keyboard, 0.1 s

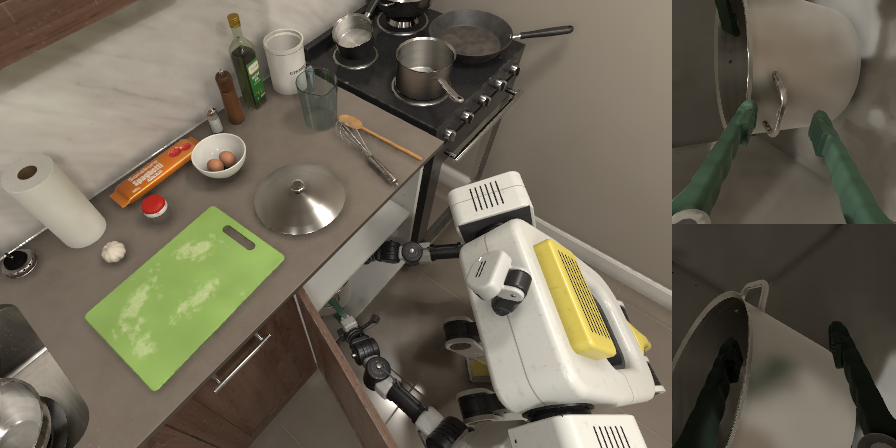R -83 1477 874, -88 41 26, 47 59 66, 92. L -78 1455 616, -40 47 78, 22 88 -42, 56. Camera 1622, -4 82 57, 100 5 0

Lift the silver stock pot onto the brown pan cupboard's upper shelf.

R> a1 s1 k1 L> a3 f2 w4
